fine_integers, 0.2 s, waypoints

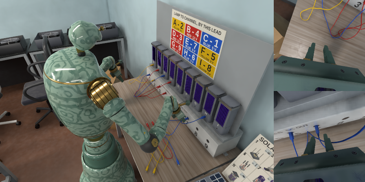R 518 -290 98, 47 -9 -88, -19 -98 0, 28. L 365 275 156, 38 0 -93, 0 -100 1, 28. Base. Camera -108 -829 981, 38 68 -63, 85 -53 -6
51817,-29017,9841,29827,-2932,7695,2783,36536,27541,15582,30790,47,6003,2783,0,0,0

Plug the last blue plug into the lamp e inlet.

47685,-29783,12199,29069,-5448,7496,2783,36492,27550,15602,30792,49,6009,2783,-4,1,0
